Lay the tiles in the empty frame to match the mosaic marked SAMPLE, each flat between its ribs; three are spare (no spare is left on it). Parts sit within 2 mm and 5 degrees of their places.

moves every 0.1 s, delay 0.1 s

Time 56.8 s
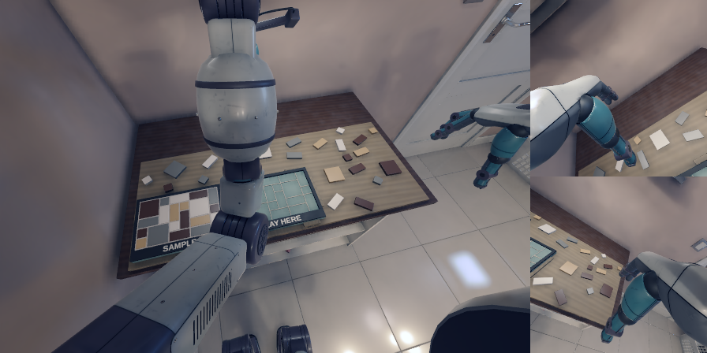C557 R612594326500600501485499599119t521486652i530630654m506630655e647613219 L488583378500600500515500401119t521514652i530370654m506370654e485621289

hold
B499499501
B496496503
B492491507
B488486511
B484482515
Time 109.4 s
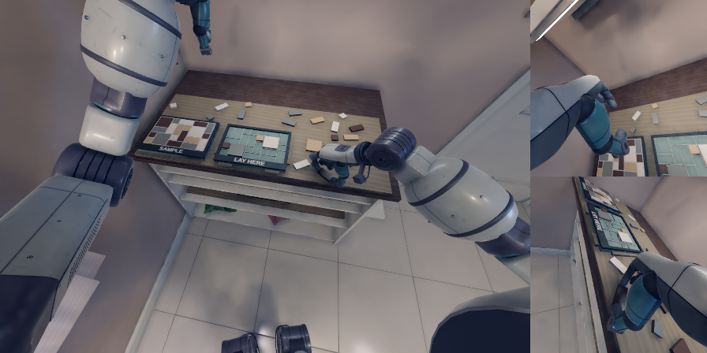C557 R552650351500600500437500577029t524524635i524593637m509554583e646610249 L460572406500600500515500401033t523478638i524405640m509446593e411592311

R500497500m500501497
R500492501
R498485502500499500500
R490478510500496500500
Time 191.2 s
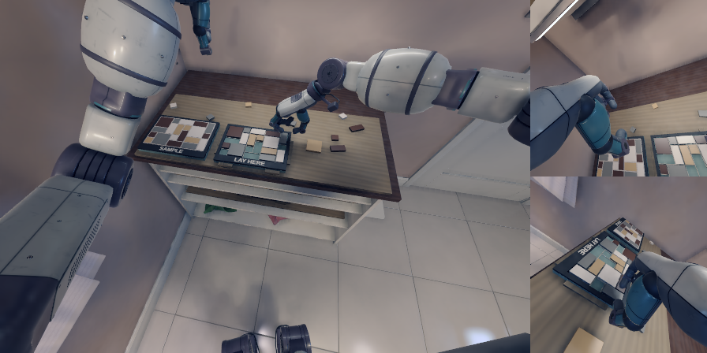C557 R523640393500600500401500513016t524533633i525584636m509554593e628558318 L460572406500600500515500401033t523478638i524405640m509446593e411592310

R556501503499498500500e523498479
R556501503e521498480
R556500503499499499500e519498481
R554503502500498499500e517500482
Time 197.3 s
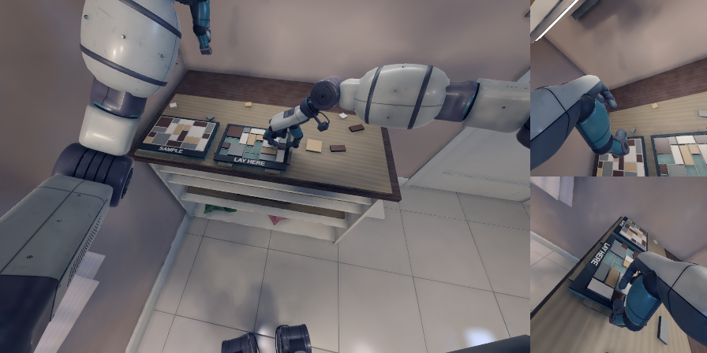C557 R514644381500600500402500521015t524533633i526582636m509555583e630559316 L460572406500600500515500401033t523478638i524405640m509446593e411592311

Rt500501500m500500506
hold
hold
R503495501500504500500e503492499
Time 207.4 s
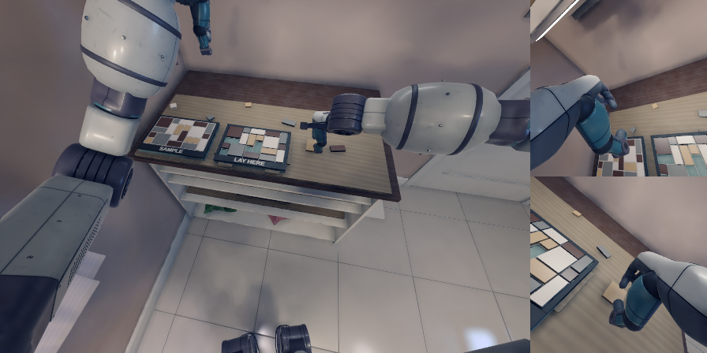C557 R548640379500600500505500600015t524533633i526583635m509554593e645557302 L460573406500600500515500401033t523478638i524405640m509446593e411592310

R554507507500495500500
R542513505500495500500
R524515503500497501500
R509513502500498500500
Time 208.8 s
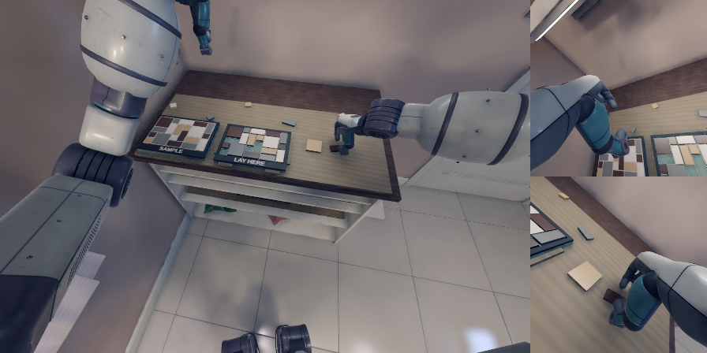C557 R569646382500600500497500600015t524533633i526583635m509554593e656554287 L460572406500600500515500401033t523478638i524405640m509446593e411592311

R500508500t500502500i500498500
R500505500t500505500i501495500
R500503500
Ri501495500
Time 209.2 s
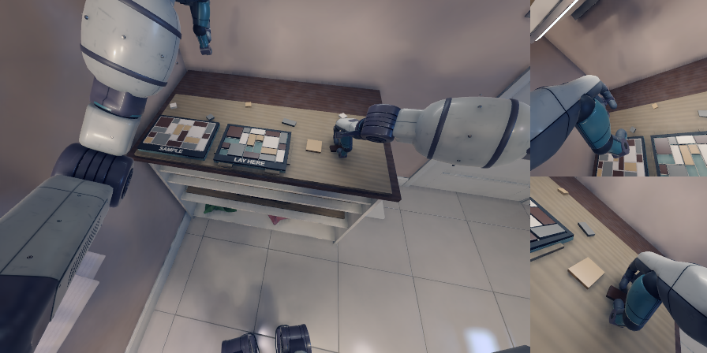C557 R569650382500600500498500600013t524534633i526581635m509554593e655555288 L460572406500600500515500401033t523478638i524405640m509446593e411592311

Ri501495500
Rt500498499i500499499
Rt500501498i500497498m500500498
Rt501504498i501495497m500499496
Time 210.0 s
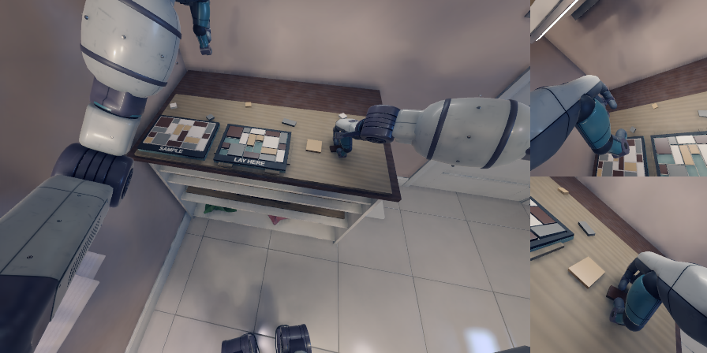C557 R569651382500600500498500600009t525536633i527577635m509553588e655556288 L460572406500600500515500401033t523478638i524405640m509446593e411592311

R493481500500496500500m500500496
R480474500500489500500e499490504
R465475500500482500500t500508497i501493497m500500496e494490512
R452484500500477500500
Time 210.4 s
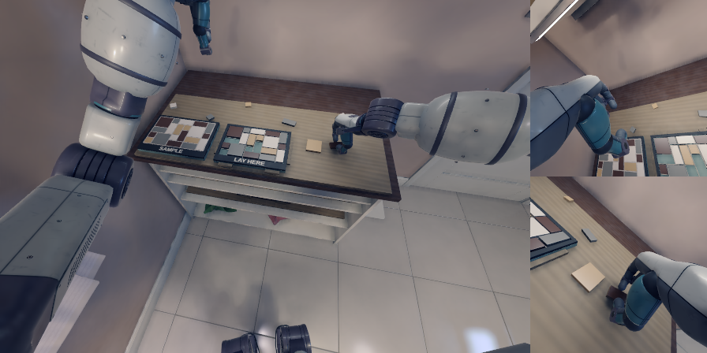C557 R565644382500600500492500600009t525536633i526577636m509553584e655553288 L460572406500600500515500401033t523478638i524405640m509446593e411592311

R444494500499474500500
R442499500499474500500m500501498
R442500500500474501500e476500531
R443500499500474501500
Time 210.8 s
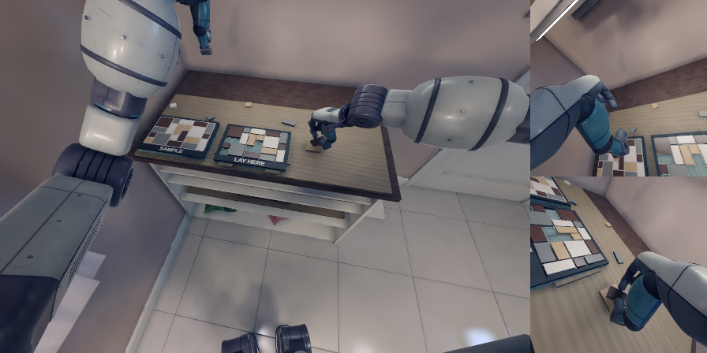C557 R545640382501600500459501591009t524536633i526577636m509554580e649553297 L460572406500600500515500401033t523478638i524405640m509446593e411592310

R443499499500473501500m500502499
R442500499499473501500
R442500500499474501500e465496535
R443500500500474501500e461495535
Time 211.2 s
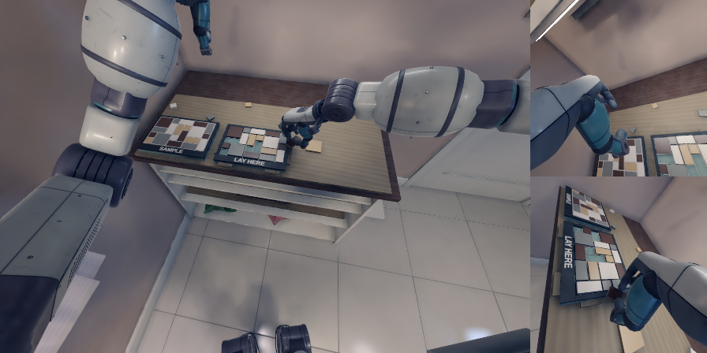C557 R522640382501600500429500570010t524536633i526577636m509556579e637553311 L460573406500600500515500401033t523478638i524405640m509446593e411592311

R444501500500474501500e460497533
R446502500500474501500
R457506499500476500500
R472508500500481500500
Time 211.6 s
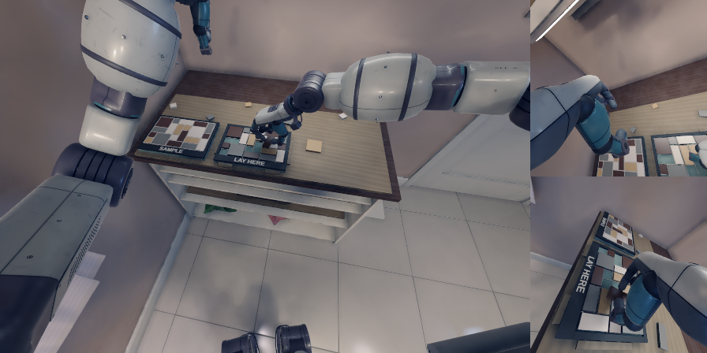C557 R499640381500600500408500540010t524536633i526577636m509556579e621552324 L460572406500600500515500401033t523478638i524405640m509446593e411592311

R487508500500488501500
hold
hold
R500499499500500500500
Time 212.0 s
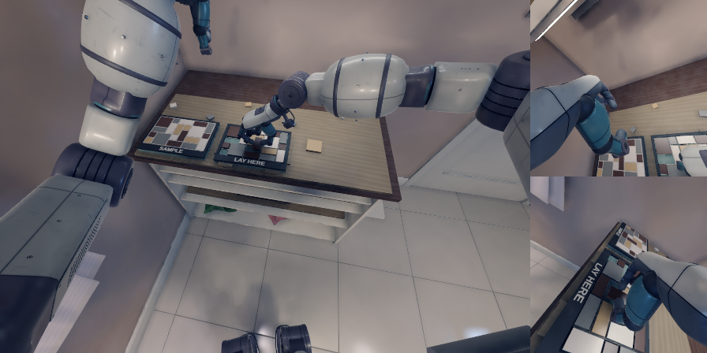C557 R491643381500600500402500522010t524536633i526577636m509556579e614556328 L460572406500600500515500401033t523478638i524405640m509446593e411592310

hold
hold
hold
hold
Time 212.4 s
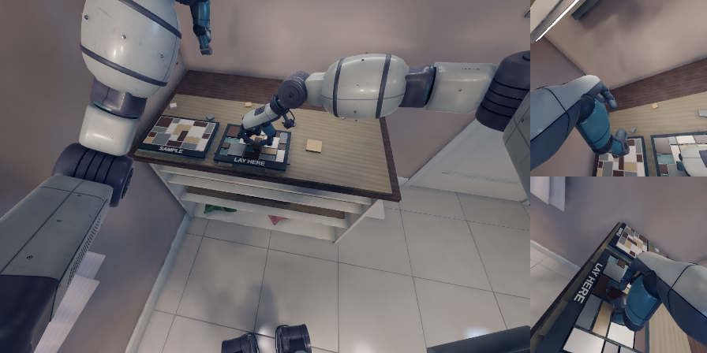C557 R491643381500600500402500522010t524536633i526577636m509556579e614556328 L460572406500600500515500401033t523478638i524405640m509446593e411592311

R500503500500501500500
R500505500
R500508500500501500500
R500508501t501506498i501495498
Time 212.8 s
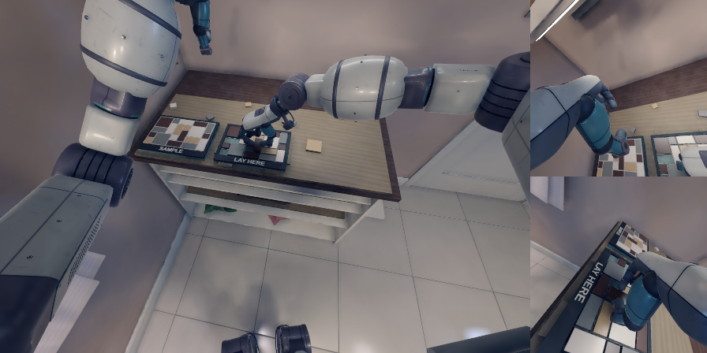C557 R491644381500600500403500523010t524536633i526577636m509556579e613556329 L460572406500600500515500401033t523478638i524405640m509446593e411592311

R500506500t500502499i500498499
R500503500t500499500i500501500
R500500500
R500499500t500498500i500501500e499496501
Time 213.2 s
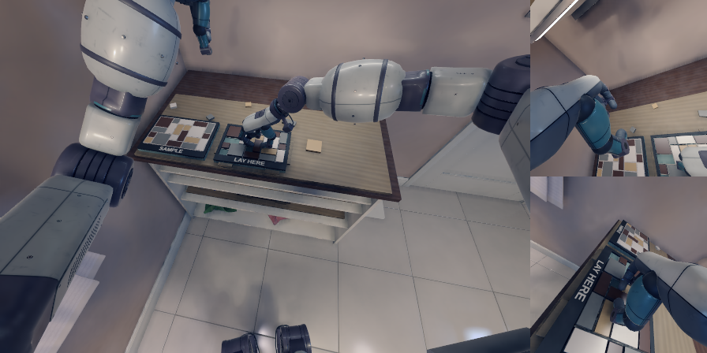C557 R491646381500600500403500523011t524535633i526577636m509556579e613557328 L460572406500600500515500401033t523478638i524405640m509446593e411592311

R500494500t500497500i499505500m500499504
R500491500t500497500i499506500m500498508
R500492500t500499500m500498509
Rm500499509
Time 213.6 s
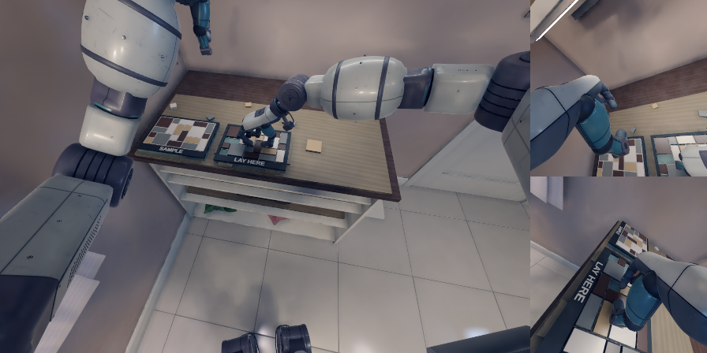C557 R491644381500600500403500523016t524532633i526583636m509554584e613556329 L460573406500600500515500401033t523478638i524405640m509446593e411592311

Rm500500506
Rm499501504
Ri500500499
R501498501500501500500m500500501
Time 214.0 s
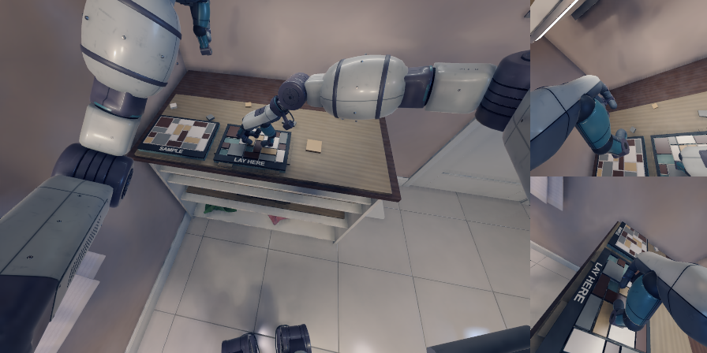C557 R491644381500600500403500523016t524533633i525584636m509554592e613556329 L460573406500600500515500401033t523478638i524405640m509446593e411592310

R504493502500503500500m500500501
R515490507500506500500
R530491515500509500500e519491490
R543495522500511500500e524492486
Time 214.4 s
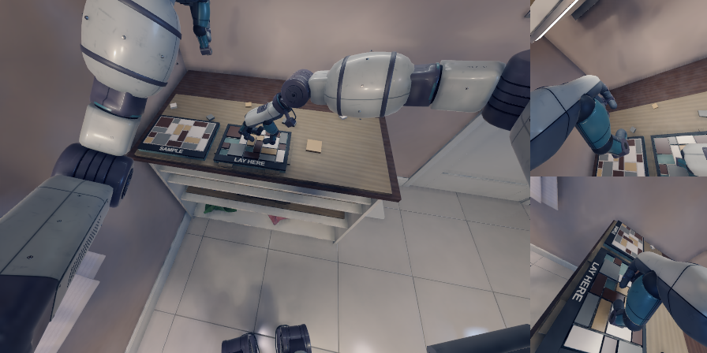C557 R495641383500600500404500529016t524533633i525584635m508554593e616554328 L460573406500600500515500401033t523478638i524405640m509446593e412592311

R549497525500512500500e525494484
R551499526500512500500e526495482
R551500526500512500500
R550501526500512500500
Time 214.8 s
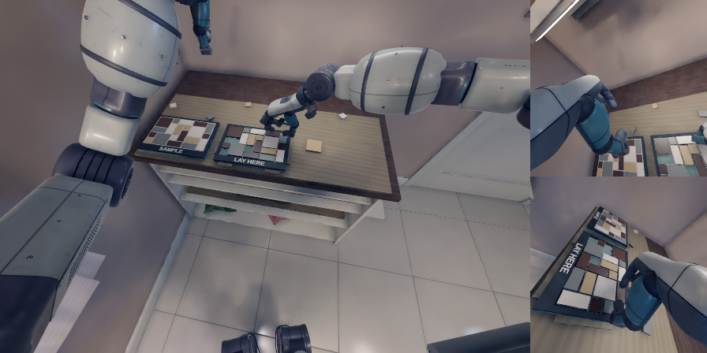C557 R514640393500600500410500544016t524533633i525584635m508554593e625551321 L460572406500600500515500401033t523478638i524405640m509446593e411592311

R550500526500512499500
R551500526500511499500e517496486
R551500526500511500500e515495487
R551500526501511500500e514497487
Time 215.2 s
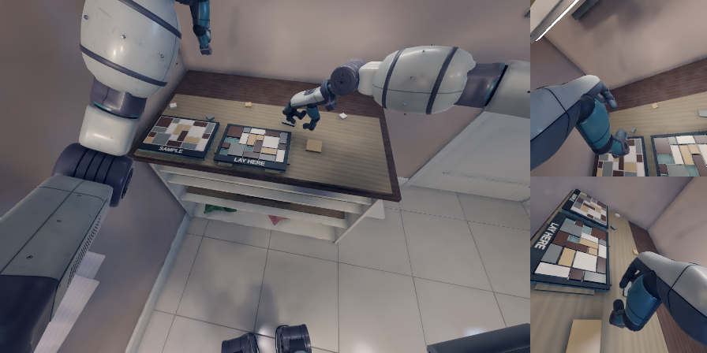C557 R535640403500600499418500558016t524533633i525584635m508554593e633551315 L460572406500600500515500401033t523478638i524405640m509446593e411592311

R551500526501512499500e512498489
R551501526500512499500e509499492
R551501526500512500500e509499491
R550500527500511500500e507499492
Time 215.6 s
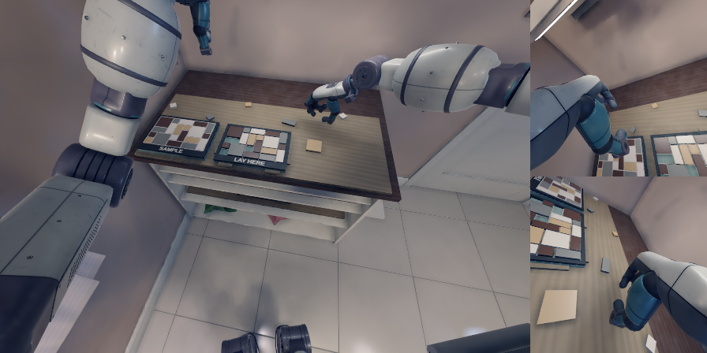C557 R555640414500600499429500570016t524533633i525584635m508554593e638550310 L460572406500600500515500401033t523478638i524405640m509446593e411592311

R551500526501512499500e506500494
R549503525501512499500e503501497
R546508523501512499500e501503499
R535512518500510500500
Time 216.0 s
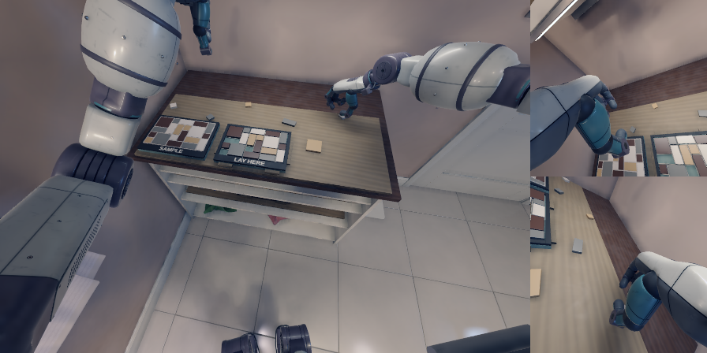C557 R575641424500600500441500581016t524533633i525584635m508554593e640551308 L460572406500600500515500401033t523478638i524405640m509446593e411592311

R521516510500508499500
R508512505501505499500
R501506502
hold
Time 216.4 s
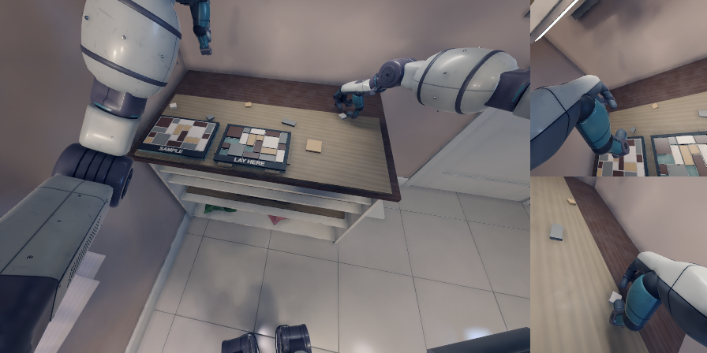C557 R583646428500600500450500586016t524533633i525584635m508554593e640553308 L460573406500600500515500401033t523478638i524405640m509446593e411592310

R499500500500500500500
hold
R500500500
hold
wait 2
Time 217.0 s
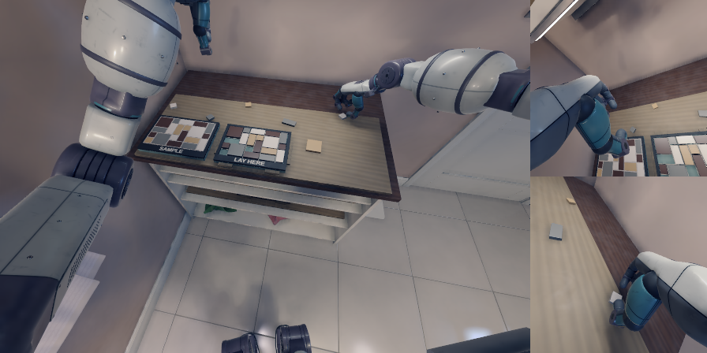C557 R583646428500600500450500586016t524533633i525584635m508554593e640553308 L460573406500600500515500401033t523478638i524405640m509446593e411592311

R500506500
R500512499
R500514499
R500509500t500502500i500499500
R500504501t500505500i500495500
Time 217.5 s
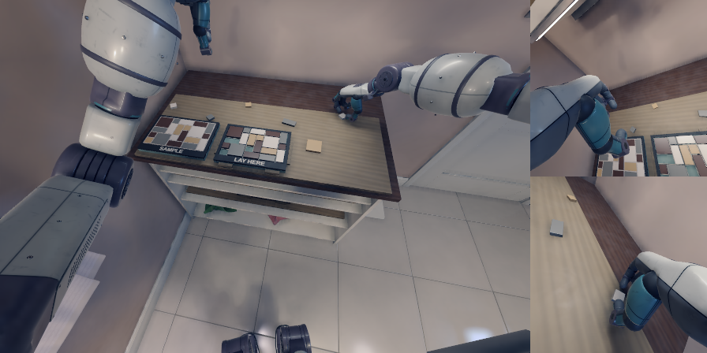C557 R583650428500600500450500586016t524533633i525584635m508554593e639554309 L460573406500600500515500401033t523478638i524405640m509446593e411592310

R500502500
Ri500495500
Ri500495500
Rt500497500i500500501
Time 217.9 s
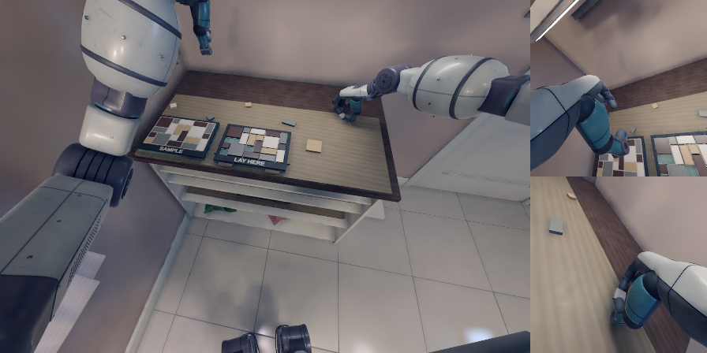C557 R583651428500600500450500586009t524537633i526579635m508554593e639555309 L460572406500600500515500401033t523478638i524405640m509446593e411592311

Rt501499499i501498499m500500499
Rt501502498i501496498m500500496
Rt500502499i500498498
Rt500504499i500496499m500500496
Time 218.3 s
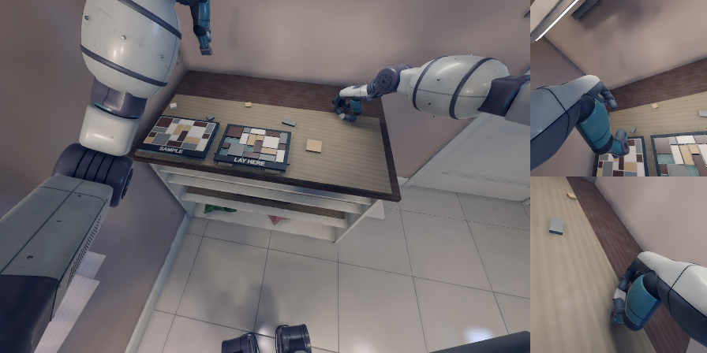C557 R583651428500600500450500586010t524536633i527578635m508554591e639555309 L460573406500600500515500401033t523478638i524405640m509446593e411592311

R500496500m500500496
R500490500t501505499i501495499m500500496
R493481497500502500500t501506498i501494498m500500496e504487499
R482473492500505500500t501507497i501493497m500500496
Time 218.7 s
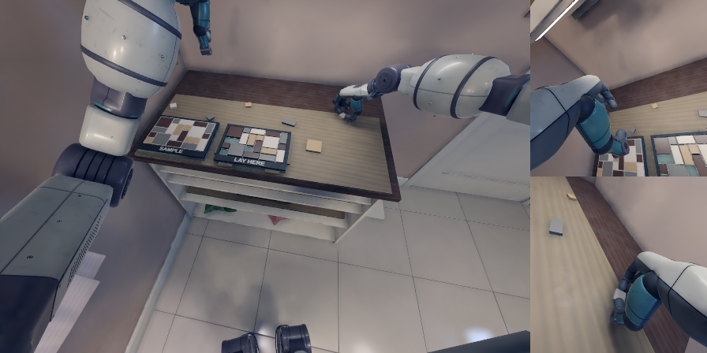C557 R583649428500600500450500586010t524536633i526577635m508555586e639555309 L460573406500600500515500401033t523478638i524405640m509446593e411592310

R469474485500507500500t500508497m500500496
R458484479500509500500i501492497m500500496
R451495475500510500500
R448498475500510500500t501508497m500501498e495497505
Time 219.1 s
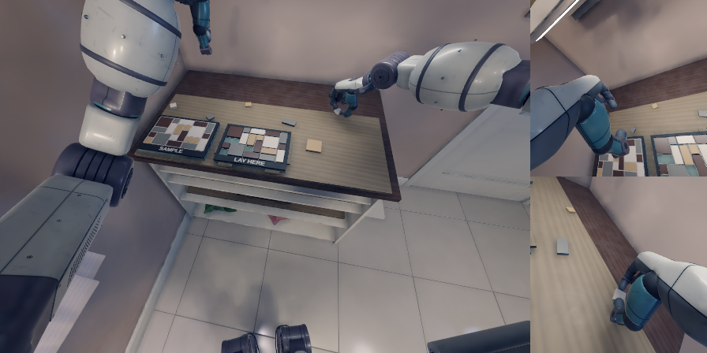C557 R572640423500600500458500591010t524536633i526577636m508555581e641548308 L460572406500600500515500401033t523478638i524405640m509446593e411592311

R448500475500510500500e491500509
R448500475500510500500e488503512
R449501474499510500500e486508513
R449499475499510500500e483508515
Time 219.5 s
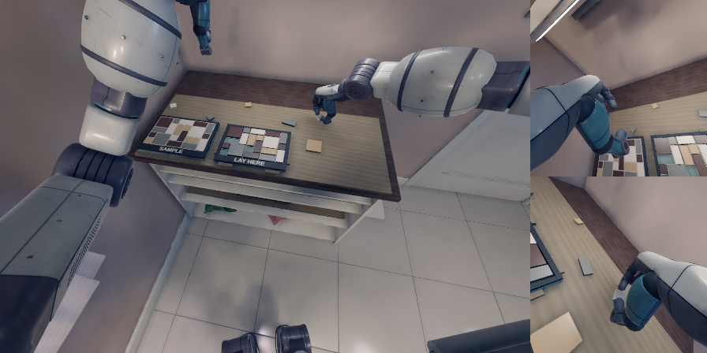C557 R552640412500600500471500596010t524536633i526577636m508556579e638548311 L460572406500600500515500401033t523478638i524405640m509446593e411592311

R449499475500511500500e479508518
R449502474500511500500e475510520
R449501475500510500500e472510521
R448499476500510500500e468509523
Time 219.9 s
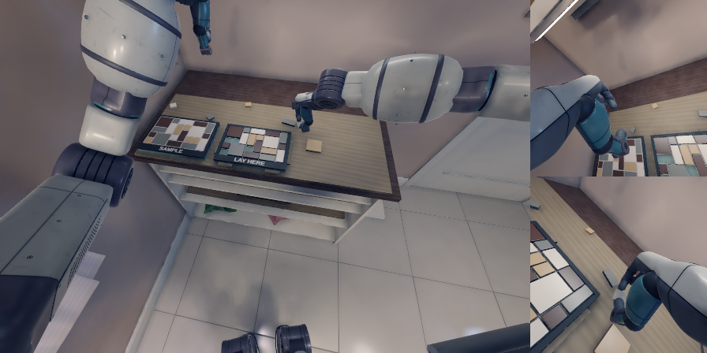C557 R531640402500600500485500599010t524536633i526577636m508556579e630552317 L460572406500600499515499401033t523478638i524405640m509446593e411592311

R448500475500510499500e465510524
R449501474499510499500e462511524
R449499475500510499500e459510523
R449500475500510500500e456511522
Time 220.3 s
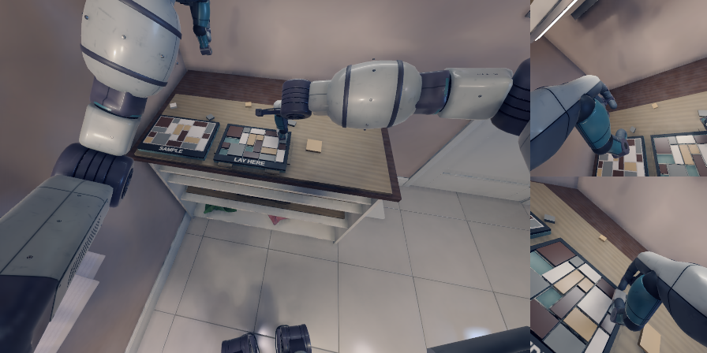C557 R511640392500600500499500600010t524536633i526577636m508556579e617556326 L460572406500600500515500401033t523478638i524405640m509446593e411592311

R450501475500510500500e453512521
R452504476500510499500e452513519
R461506481500509499500e458513515
R475509488500507500500e470511509
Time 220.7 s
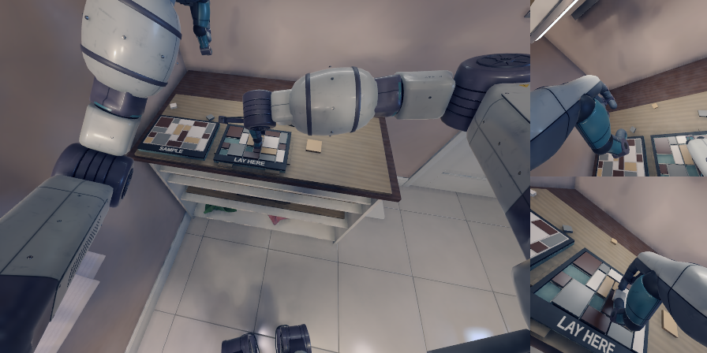C557 R491641382500600500514500599010t524536633i526577636m508556579e599561335 L460573406500600499515500401033t523478638i524405640m509446593e411592311

R489509494500505500500
hold
R500501499
hold
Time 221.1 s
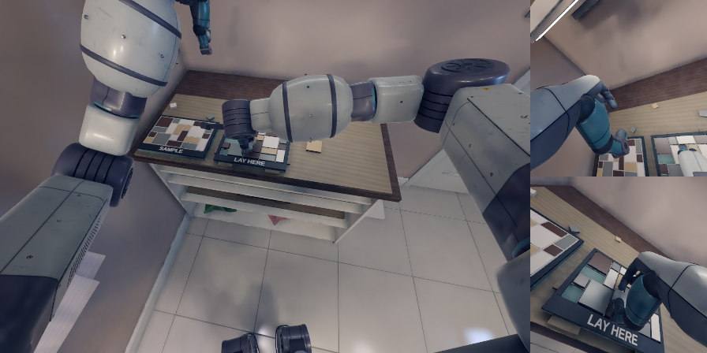C557 R484643379500600500521500598010t524536633i526577636m508556579e591564337 L460572406500600500515500401033t523478638i524405640m509446593e411592310

hold
hold
R500503500500501500500
R501505500500502500500
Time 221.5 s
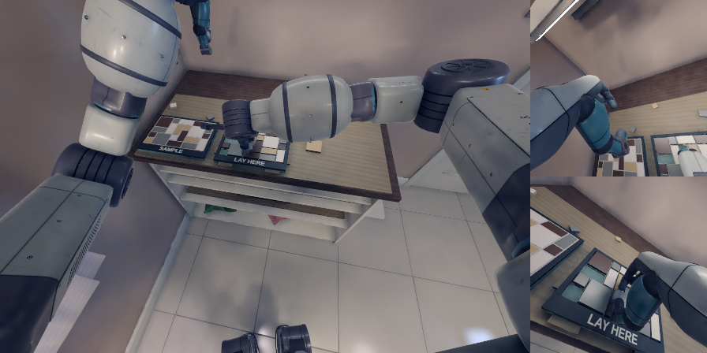C557 R484643379500600500521500598010t524536633i526577636m508556579e591564337 L460572406500600500515500401033t523478638i524405640m509446593e411592311

R501507500500502500500
R500507501t501506498i501494497
R500506500t500502499i500498499
R500503500t500499500i500501500
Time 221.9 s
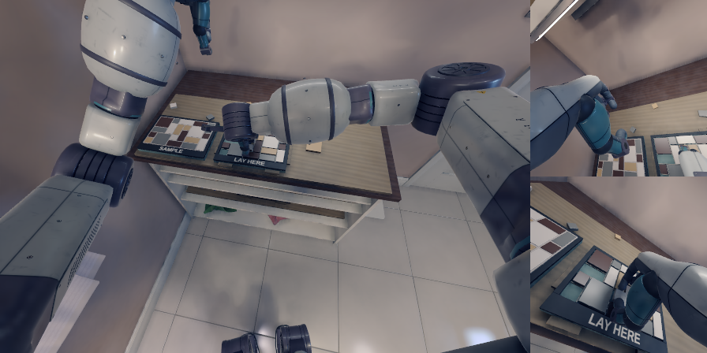C557 R484646379500600500523500597010t524536634i526577636m508556579e590566337 L460572406500600500515500401033t523478638i524405640m509446593e411592311

hold
R500498500t500498500i500502500
R500495500t500498500i500502500m500500501
R500491500t500497500i499505500m500499504
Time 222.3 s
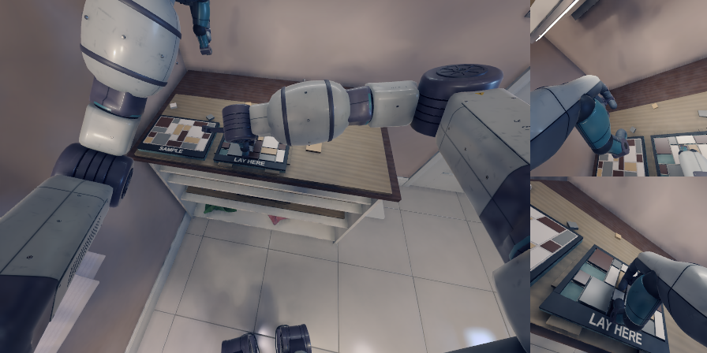C557 R484646379500600500523500597012t524535633i526578636m508556579e590566337 L460572406500600500515500401033t523478638i524405640m509446593e411592311

R500493500i499505500m500500507
Rt500499500m500500507
Rm500500508
Ri500500499m500499506
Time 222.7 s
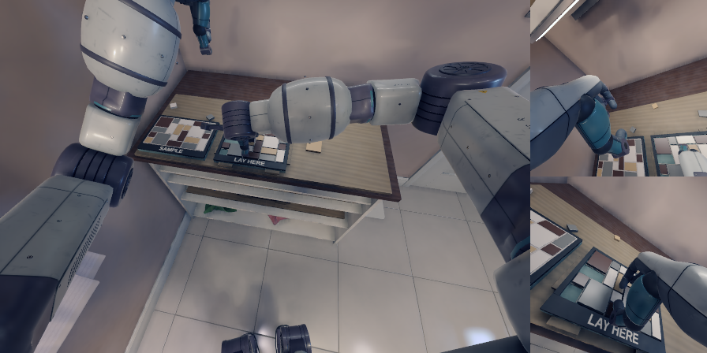C557 R484644379500600500523500597017t524532633i525583636m508555586e591565337 L460572406500600500515500401033t523478638i524405640m509446593e411592311

Rm500499505
R501497501
R503491503
R511489512500501500500e508490499
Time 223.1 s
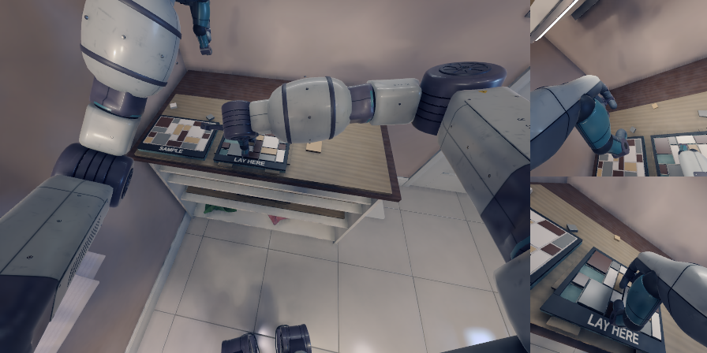C557 R484644379500600500523500597016t524532633i526583635m508554592e591565337 L460572406500600500515500401033t523478638i524405640m509446593e411592311

R523491523500502500500e516488497
R534495533500504500500e522490494
R539498537499505500500e523494493
R540498540500505500500e521494493
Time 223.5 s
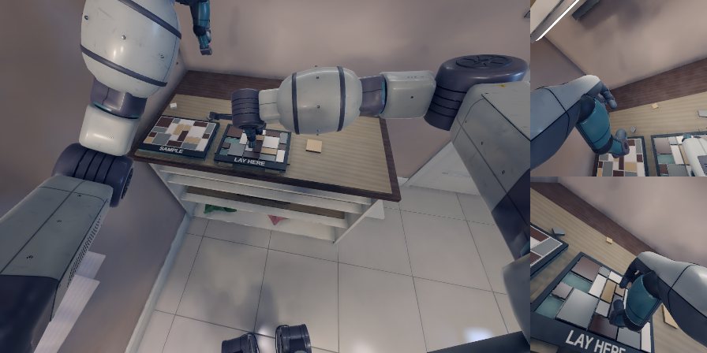C557 R492640387500600500526500597016t524532633i526583635m508554592e596562336 L460573406500600500515500401033t523478638i524405640m509446593e411592311

R540500540500505500500e519494493
R540500540500505500500e517495493
R541500539500506500500e515496493
R539504537501506500500e512499494
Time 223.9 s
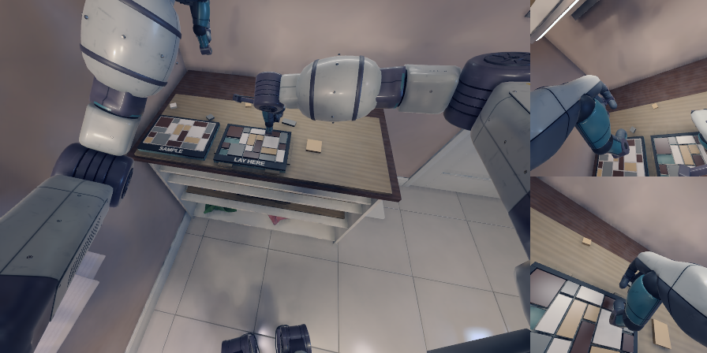C557 R508640403500600499533501595016t524532633i526583635m508554592e604559333 L460572406500600500515500401033t523478638i524405640m509446593e411592311

R537509536501505500500e508501496
R529513528501504500500
R517515516501504500500
R506512506
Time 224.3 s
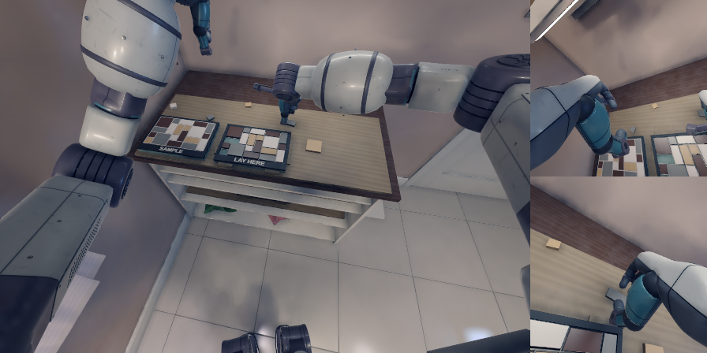C557 R523643417500600499539501592016t524532633i526583635m508554592e607559331 L460573406500600500515500401033t523478638i524405640m509446593e411592310

hold
hold
hold
hold
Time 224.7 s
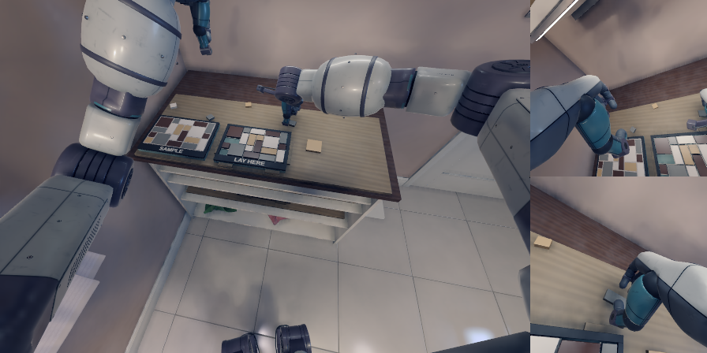C557 R525646419500600500541500591016t524532633i526583635m508554592e607561331 L460572406500600500515500401033t523478638i524405640m509446593e411592311

hold
R499506499
R499511499
R499512499
R500508500t500502500i500499500
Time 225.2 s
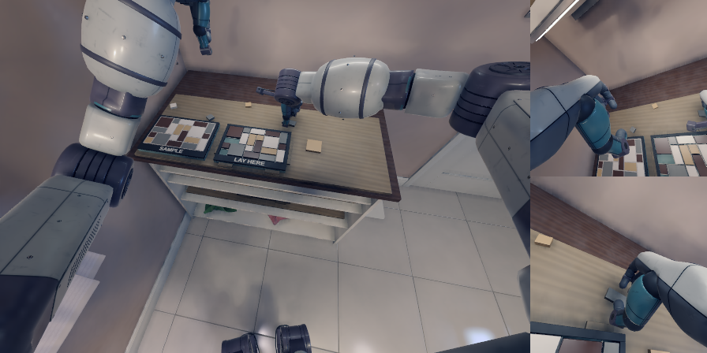C557 R524648418500600500541500591016t524532633i526583635m508554592e607562331 L460572406500600500515500401033t523478638i524405640m509446593e411592311

R500504500t500505500i500495500
R500503500
Ri500495500
Ri500495500
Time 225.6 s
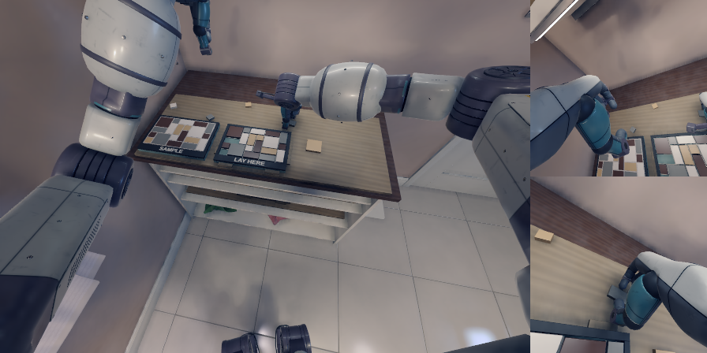C557 R524650418500600500541500591011t524536633i526580635m508554592e606564331 L460572406500600500515500401033t523478638i524405640m509446593e411592311

Rt500497500i500499500
Rt501499499i501498499
Rt501503498i501496498m500500496
Rt501507497i501493497
